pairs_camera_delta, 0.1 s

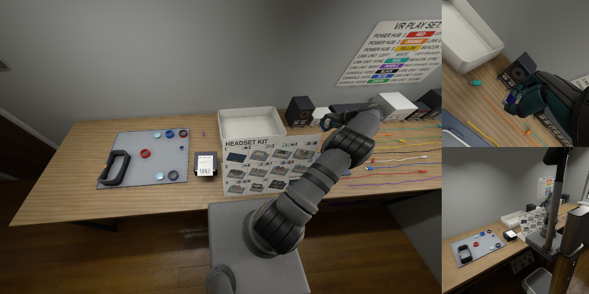R 522 -99 773, 0 57 82, -12 -82 56, 19, tips 12 23 104, 17 55 105, 3 55 105. Base. Head -5 55. Camera 1539, 0 -57 -82

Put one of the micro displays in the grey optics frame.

position x=+50 y=+62 z=-37 rotation rx=-0.5 ry=+0.4 rz=+0.7 grip=-15 thumb thumb_x=+1 thumb_y=+14 thumb_z=-4 index index_x=+0 index_y=-10 index_z=-3 middle middle_x=+0 middle_y=-5 middle_z=-2 | base forward=+0 left=+0 turn_left=+0.0
